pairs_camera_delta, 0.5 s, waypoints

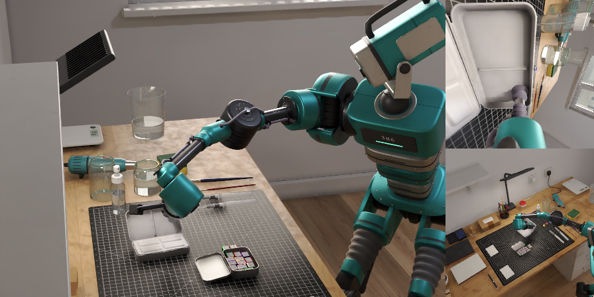R -129 149 1671, -26 26 93, -39 -91 14, 0. Camera 823, 0 -93 -38

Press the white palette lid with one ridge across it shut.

position x=-8 y=-6 z=-19 rotation rx=+20.3 ry=-13.9 rz=+4.3
